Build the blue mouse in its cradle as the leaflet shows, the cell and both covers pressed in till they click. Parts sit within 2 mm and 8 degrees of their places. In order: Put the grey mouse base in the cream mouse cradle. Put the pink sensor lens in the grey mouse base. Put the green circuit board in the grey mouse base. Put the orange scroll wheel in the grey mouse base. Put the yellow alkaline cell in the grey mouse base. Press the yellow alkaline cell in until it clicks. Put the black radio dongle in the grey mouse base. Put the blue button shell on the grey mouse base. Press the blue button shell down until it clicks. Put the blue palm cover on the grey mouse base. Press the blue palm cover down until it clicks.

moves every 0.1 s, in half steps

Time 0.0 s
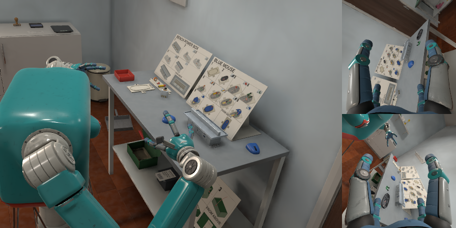C528 R511636458462507592590480539126t500427623i572500623m500572623r428500623e491682376 L426649587595507470470531410126t500573623i573500623m500427623r427500623e353688550

R500498500 L500498500
Li502500499r498500499
Li508500496r492500496
Li514500492r486500492
Li519500488r481500488
Li514500491r486500491
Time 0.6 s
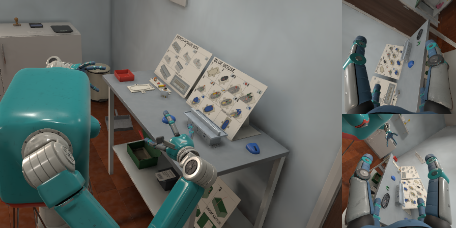C528 R511636458462507592590480539126t500427623i572500623m500572623r428500623e491682376 L426649587595507470470531410126t500573623i585500617m500427623r415500617e353688550

Li511500492r489500492
Li505500496r495500496
Li504500497r496500497
Lt500499500m500501500
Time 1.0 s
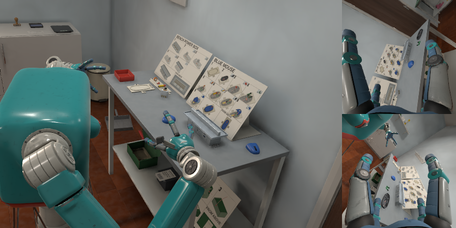C528 R511636458462507592590480539126t500427623i572500623m500572623r428500623e491682376 L426649587595507470470531410126t500573623i595500609m500427623r405500609e353688550

R508492492497502497500 L512494501t500491500m500509500
R522484479494504492500 L534490502500500502500t500488500m500512500
R537482466483510479500 L565484506498502508500t500489500m500511500
R548484458468520465500 L593480509498506516500t500492500m500511500
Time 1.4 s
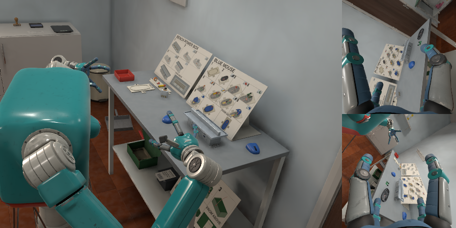C528 R515634453466516593590475537126t500427623i572500623m500572623r428500623e494677372 L433648587595509469468530410109t500561623i597500608m500439623r403500608e354687556

R548486458459524457500 L611476509494508525500t500494500m500511500
R540490463460524455500 L620472507487510534500t500495500m500511500
R534492469460526453500 L623474502485512542500t500495500m500511500
R529494474457528450500 L623476494484514546500t500494500m500504500
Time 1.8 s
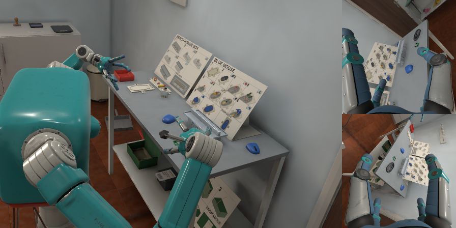C528 R526633445496550586584455531126t500427623i572500623m500572623r428500623e500660361 L459643589587529460455513412090t500554624i597500608m500451623r403500608e362672587

R527494474455528449500 L621478485484512546500t500493500m500504500
R527494474454528447500 L619482476489512543500t500492500m500503500
R530496472453528449500e510438484 L609488468495512536500t500499500i499500501m500508499r501500501
R534496471455528449500 L600490461501510527500t500487498i497500502m500526494r503500502
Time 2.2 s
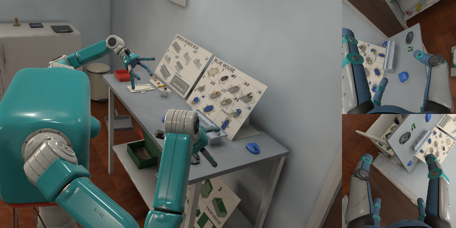C528 R533633439537571560569436534126t500427623i572500623m500572623r428500623e502645355 L484640583569550448445490417077t500546624i597500608m500456623r403500608e383645610

R536496470460526455500 L587494458505508520500t500498500i499500500m500501500r501500500e591400531
R540498465465520466500 L570496458510506511500t500498500i501500499m500498501r499500499e572426516
R542498463469516474500 L558498459512506503500t500503500m500487502
R547500460471516476500 L555500454515508500500e571476505
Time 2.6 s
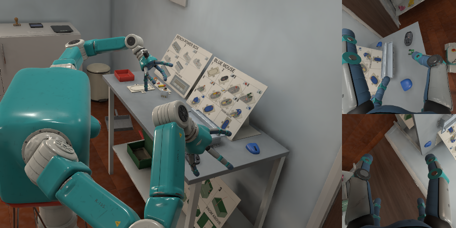C528 R543633431564569532555429543126t500427623i572500623m500572623r428500623e503636354 L501641573560560447440489420069t500543623i596500608m500461623r404500608e400627614

R555502452474514481500 L558504440524512494500t500501500e595526501
R562506450477512486500 L563510423532514487500m500498500e613550493
R550512459484508490500 L565514407540516481500e611534487
R532514473491506494500 L559516395548518475500e613518477
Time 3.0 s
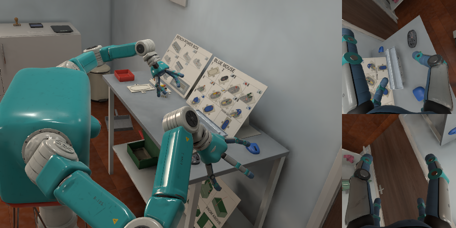C528 R556635420574565515551431550126t500427623i572500623m500572623r428500623e500634351 L515644557560567456432513428074t500544623i597500608m500456623r403500608e423634613

R514506485 L551518387555518470500
R501500494499500498500 L543522387555518470500
R498496500 L539522386552516472500
L536524383547514477500
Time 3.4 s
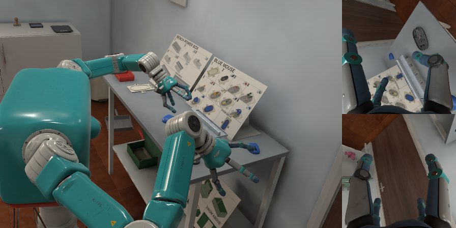C528 R558636418576564512550430551126t500427623i572500623m500572623r428500623e500635350 L525649532570566474431554451074t500544623i597500608m500456623r403500608e449637603

L532522390537512485500
L528520404527508490500
L520514431514504495500
L512510453505502497500
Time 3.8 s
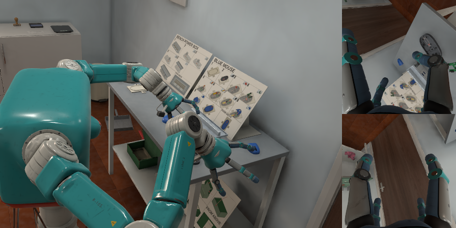C528 R558636418576564513551430551126t500427623i572500623m500572623r428500623e500635350 L531654511574565483434568468074t500544623i597500608m500456623r403500608e468639587

L505504479
hold
hold
hold
hold
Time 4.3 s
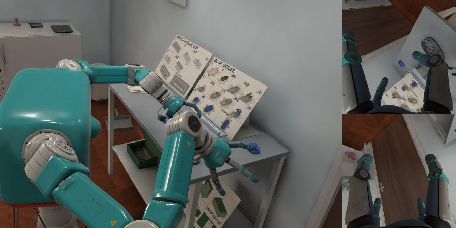C528 R558636418576564513550430551126t500427623i572500623m500572623r428500623e500635350 L532654508575564483434568469074t500544623i597500608m500456623r403500608e470640584

hold
R496496499 L496496499
R496494499 L496494499
hold
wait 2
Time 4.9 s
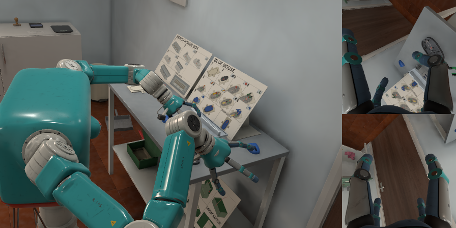C528 R557636418576564513550430551126t500427623i572500623m500572623r428500623e500635350 L532654508575564483434568469074t500544623i597500608m500456623r403500608e470640584

B500500502
B500500510
B500500521
R498498501 L498498501 B500501533
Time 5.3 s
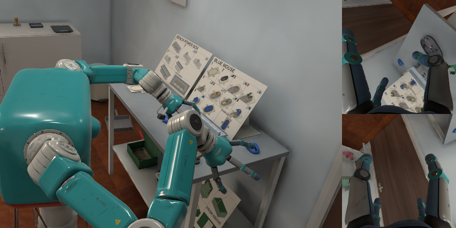C528 R559636422575564515549430552126t500427623i572500623m500572623r428500623e503634352 L531654511575564485435568467074t500544623i597500608m500456623r403500608e467640585

B500502542
R500498502 L498498501 B500503550
R501498502 L500498502 B500504558
L500498502500498500500 B500506565
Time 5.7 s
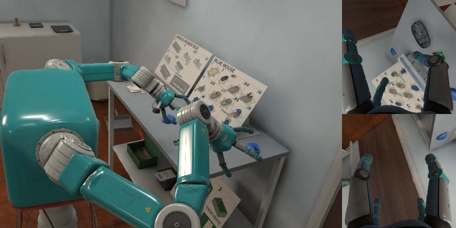C528 R564636443572564526541430559126t500427623i572500623m500572623r428500623e519635365 L523654526577564497441568458074t500544623i597500608m500456623r403500608e449640591

R500498502 B500508570
B500510573
R500498502 B500513575
B500515574
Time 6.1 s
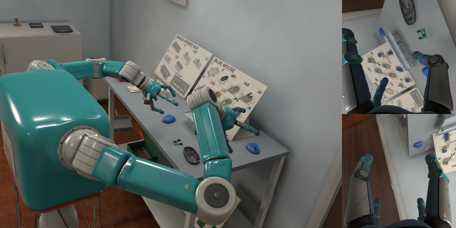C528 R567636476565564541526430567126t500427623i572500623m500572623r428500623e541635390 L508654548575564515452569445074t500544623i597500608m500456623r403500608e422640593

B500518573
L498498500 B500521571
B500524569
B501526564
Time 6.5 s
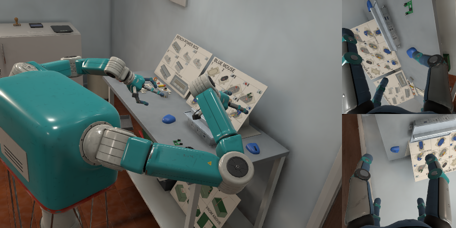C528 R563636506555564554512430571126t500427623i572500623m500572623r428500623e555635417 L489654564571564530465568436074t500544623i597500608m500456623r403500608e396640590

B503528562
L500498502 B504530553
B505532536
R501498494 L503496497 B505534523
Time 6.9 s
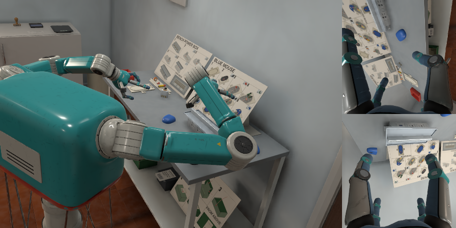C528 R554636531544564563499430572126t500427623i572500623m500572623r428500623e563635442 L472654575564564542477568431074t500544623i597500608m500456623r403500608e375640584

B504535512
B503536504
L499496496 B506536508
B513536519
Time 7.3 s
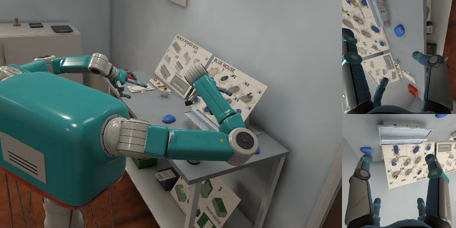C528 R552635537541564565495430571126t500427623i572500623m500572623r428500623e565635449 L468653577562564546480569430074t500544623i597500608m500456623r403500608e370640582

B524537519
B534536526
L502498500 B542537536
B548538545
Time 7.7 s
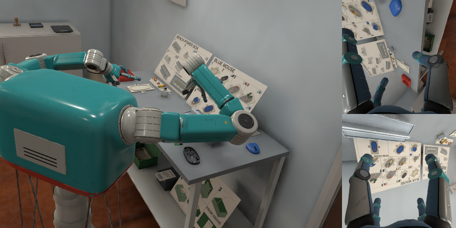C528 R547635567532564570486430570126t500427623i572500623m500572623r428500623e572635481 L458654595555564554490569428074t500544623i597500608m500456623r403500608e361640587

B551538549
R500498502 B551539548
B549541543
L498498500 B544542536
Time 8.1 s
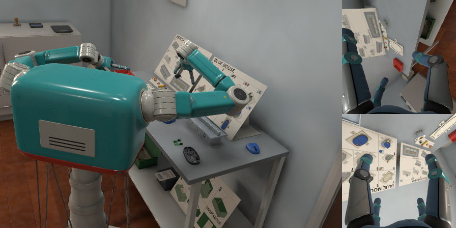C528 R532636611516564575471430566126t500427623i572500623m500572623r428500623e575635533 L440654620543564564505569427074t500544623i597500608m500456623r403500608e347640592

B536543525
R501496494 B527545511
B516546496
L501494494 B506547482
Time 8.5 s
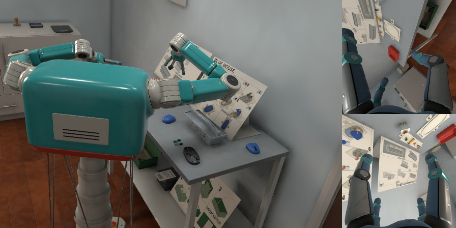C528 R522636635508564576464431563126t500427623i572500623m500572623r428500623e573635560 L429654634536564568513568428074t500544623i597500608m500456623r403500608e339640594

R501494490 L502494492500502500500e498492500 B501548471
R504496493 B500547472
B499545481
B500544470
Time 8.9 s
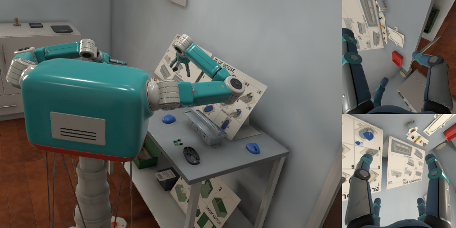C528 R531636628514564575469430565126t500427623i572500623m500572623r428500623e576634550 L438654634541565564507568427074t500544623i597500608m500456623r403500608e345639602

L503496497 B501543463
R501496494 B501542457
B502541444
L502496499 B502538441
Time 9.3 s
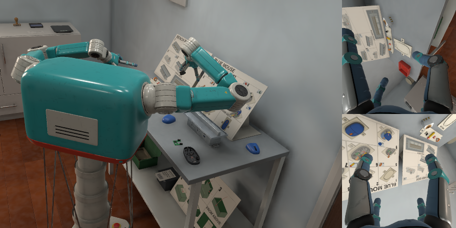C528 R543635615523564573477430568126t500427623i572500623m500572623r428500623e578634533 L452654633549564559498568427074t500544623i597500608m500456623r403500608e356639613

R502498500 L502498500 B503537434
B504535428
L502498500 B504532424
B505530419
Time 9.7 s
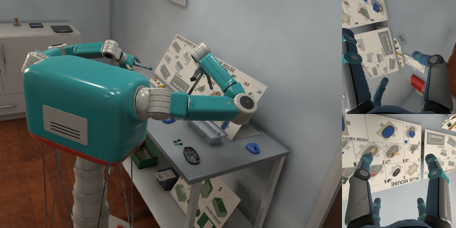C528 R561636593537564567491430571126t500427623i572500623m500572623r428500623e579634505 L474654629559564548484568429074t500544623i597500608m500456623r403500608e376639628

R500498498 B505527418
L500498500 B506524414
R500498498500502500500 B507522413
B508519413
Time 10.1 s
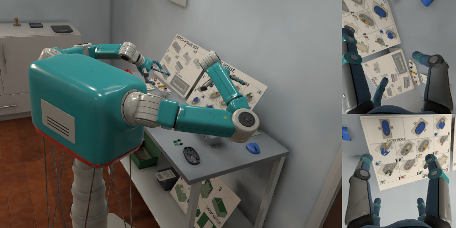C528 R575636564552564557508430571126t500427623i572500623m500572623r428500623e572634474 L499654618569564533468568434074t500544623i597500608m500456623r403500608e404639640

B508516411
B509514412
R500496498 L500498498 B509511416
B510508419
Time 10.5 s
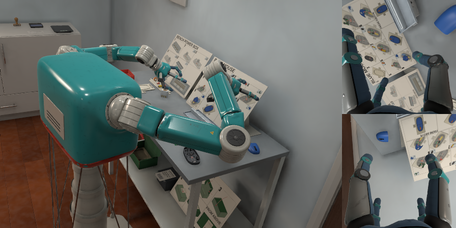C528 R582635531564564542526430567126t500427623i572500623m500572623r428500623e558634445 L522654602575564515453568444074t500544623i597500608m500456623r403500608e435639647

R500498500 B510506422
B509503426
B509501431
B508499439
